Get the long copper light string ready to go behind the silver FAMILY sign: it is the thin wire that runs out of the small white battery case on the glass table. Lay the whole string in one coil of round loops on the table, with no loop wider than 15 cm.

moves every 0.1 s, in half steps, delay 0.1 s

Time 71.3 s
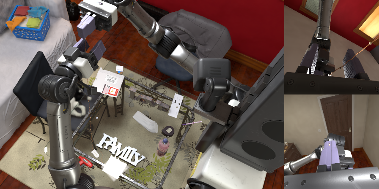C559 R465633376454500411411500546000e532700430 L471655387546500589416534543054e461711288

hold
hold
hold
hold
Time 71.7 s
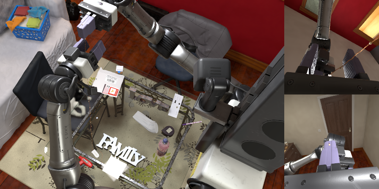C559 R465633376454500411411500546000e532700430 L471655387546500589416534543054e461711288

hold
hold
hold
hold
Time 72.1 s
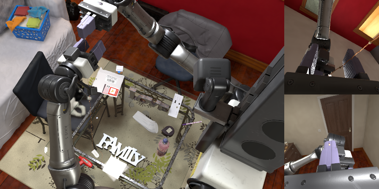C559 R465633376454500411411500546000e532700430 L471655387546500589416534543054e461711288

hold
hold
hold
hold
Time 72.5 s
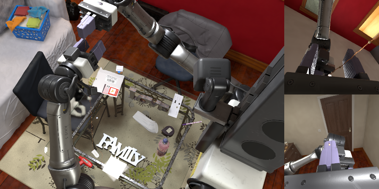C559 R465633376454500411411500546000e532700430 L471655387546500589416534543054e461711288

hold
hold
hold
hold
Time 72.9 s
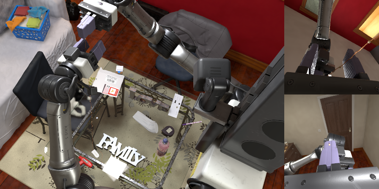C559 R465633376454500411411500546000e532700430 L471655387546500589416534543054e461711288

hold
hold
hold
hold
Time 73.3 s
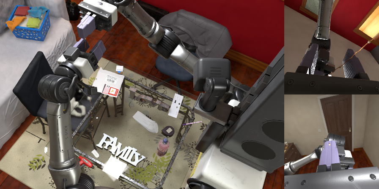C559 R465633376454500411411500546000e532700430 L471655387546500589416534543054e461711288

hold
hold
hold
hold
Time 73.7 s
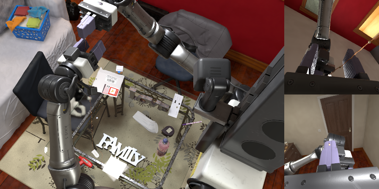C559 R465633376454500411411500546000e532700430 L471655387546500589416534543054e461711288

hold
hold
hold
hold
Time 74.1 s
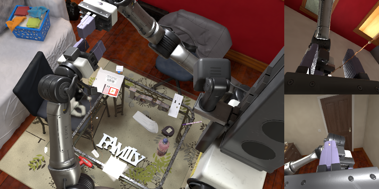C559 R465633376454500411411500546000e532700430 L471655387546500589416534543054e461711288

hold
hold
R498500499 L499500502497500494500
R497500498 L497498501491502483500
R497500498 L497498501485502470500
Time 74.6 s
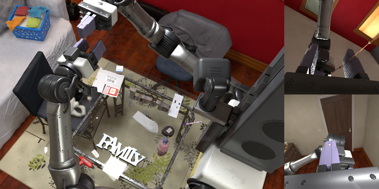C559 R465633376454500411411500546000e531700430 L471655387546500589417537543054e461711288

L497498501476500458500
R496500502 L496500502467500441500
R492500505 L494500503463500429500
R481502509 L488502505460500423500
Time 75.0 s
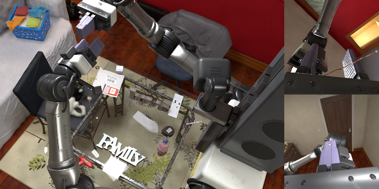C559 R464633376454500411411500546000e531699430 L470654388547500588437571533054e461708287

R469506517 L484502507458500422500
R464514518 L483508509458500422500
R462520522 L483510509458500422500
R455530525 L481516509458500422500
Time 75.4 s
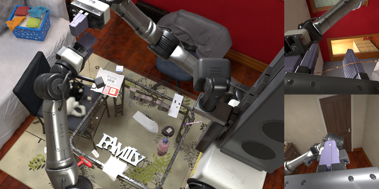C559 R458635380454500411411500546000e530699427 L467655389547500588488599507054e462704285

R449538528 L477518512458500422500
R447548527 L477524512458500422500
R449556528 L477526512458500422500
R456562523 L481530509457500423500
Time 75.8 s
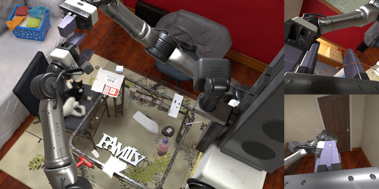C559 R447643385454500411411500546000e527701423 L462660392547499588543587478054e462702284

R466568519 L485532510457500423500
R476572514 L489534507458498422500
R485572510 L492536505460498423500
R492564505 L495530501464500435500
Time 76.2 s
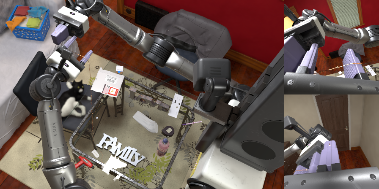C559 R440658389454500411411500546000e526710425 L459666393546500589581540458054e462701282

R496548502 L497524501472502449500
R498532499 L497514501481500466500
R500520500500500500510 L499510502489500480500
R499508502 L502504501494500490500
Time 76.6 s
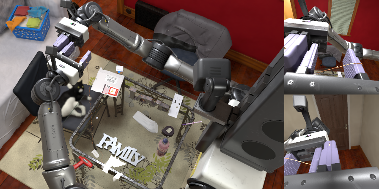C559 R440667389454500411411500546000e526717427 L458671394546500589589503454054e463701281

hold
hold
L500500500
hold
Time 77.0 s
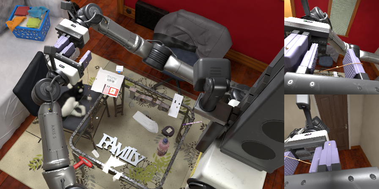C559 R440668389454500411411500546000e526718427 L458671394546500589589500454054e463701281

hold
hold
hold
hold
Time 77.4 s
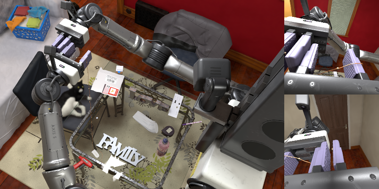C559 R439668389454500411411500546010e526717427 L459671394546500589589500454054e463701281

hold
R498500499
R497500501
R496500502
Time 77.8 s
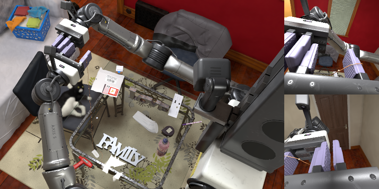C559 R439668389454500411411500546010e526717427 L458671394546500589589500454054e463701281

R495500504
R494492503
R493482508
R495468516
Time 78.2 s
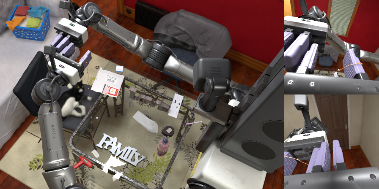C559 R438667390454500411411500546010e525714425 L458671394546500589589500454054e463701281

R499464530500500500526
R518478552
R538502569
R548536561496500502500 L500504500495500492500
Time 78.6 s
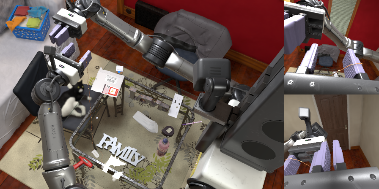C559 R440661398454500411411500546014e528710429 L458671394546500589589500454054e463701281

R550562534490500506500e526614555 L500508500491500481500
R544594505483500509500 L497516501482500464500e501492494
R541612485480500511500 L496524502472500449500
R540620472476498514500 L496530502461500428500
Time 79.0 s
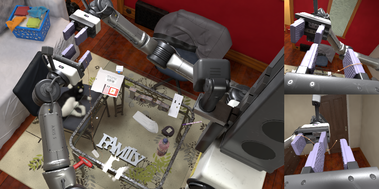C559 R450676404453490412412500547036e534737438 L458673394546500589587479455054e463699280

R541624471474498513500 L497542501453500414500
R541622471476498514500 L501536498457500419500
R540618472477498512500 L502526497466500436500
R535614467477498512500 L504518498477500456500
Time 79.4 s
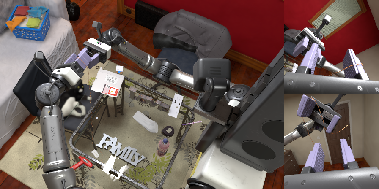C559 R458701398456471415411500547036e544769433 L458681394546500589558425469054e463698277

R527602462480500511500 L503510499486500473500
R507570453486500508500 L502504501493500489500e504490498
R486534445
R471510439 L500500500500500500500
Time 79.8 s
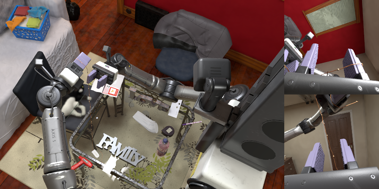C559 R462719390458458420412500547036e549784422 L459683394546500589544413477054e464696277

R468504440
R475502453
R483500469500500500464
R492500486
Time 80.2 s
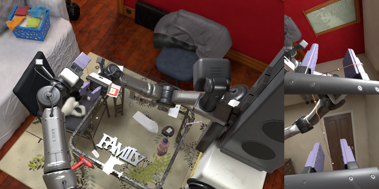C559 R457720379458458419411500546036e545783416 L458683394546500589544413477054e464697277

hold
R500500500
hold
hold
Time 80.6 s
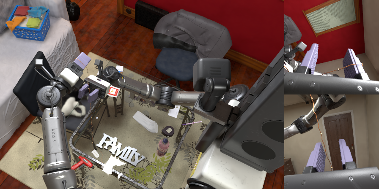C559 R456720378458458419411500546023e544783416 L459683394546500589544413477054e464697277

hold
hold
hold
hold
